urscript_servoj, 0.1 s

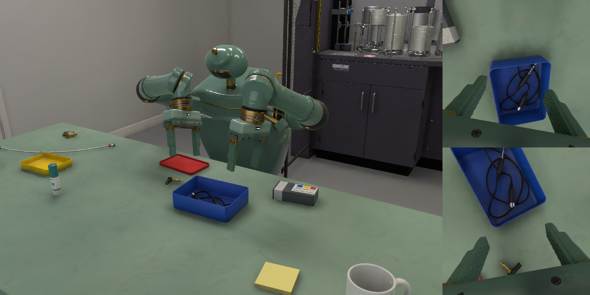R joints 139 -1 -87 59 -112 96 -41, 685 83 948, 36 25 -90, 91 -30 28, 80. L joints 133 33 -77 55 143 -134 -35, 715 286 956, 16 -14 -98, 93 -33 19, 81. Torso joints 66. Camera 1623 710 1387, -82 -44 -36, -46 89 -3
servoj([2.4174, -0.0246, -1.5268, 1.0299, -1.9581, 1.6771, -0.7155]) # right
rq_move(69) # right
servoj([2.3225, 0.5815, -1.3368, 0.9645, 2.4886, -2.3363, -0.6172]) # left
rq_move(68) # left
set_torso([0.066])

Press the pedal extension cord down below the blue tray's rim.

servoj([2.4967, 0.0222, -1.5420, 1.0637, -1.9457, 1.8053, -0.8970]) # right
rq_move(33) # right
servoj([2.3966, 0.6893, -1.3854, 1.0845, 2.5558, -2.3805, -0.4841]) # left
rq_move(36) # left
